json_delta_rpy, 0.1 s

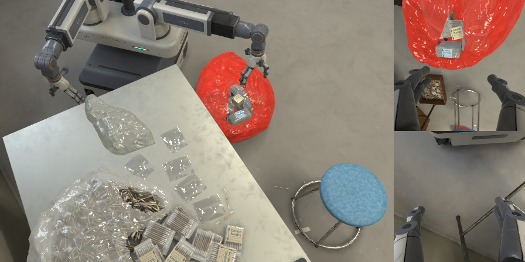R 481 -131 349, 0 0 -100, 0 100 0, 126, tips 0 -75 146, 12 74 147, -12 74 147. L 160 696 375, 21 10 -97, -68 73 -7, 108, tips 0 63 146, 12 -62 147, -12 -62 147. Camera 1152 691 1597, -47 -13 -88, -27 96 0

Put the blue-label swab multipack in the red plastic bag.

{"done": true}
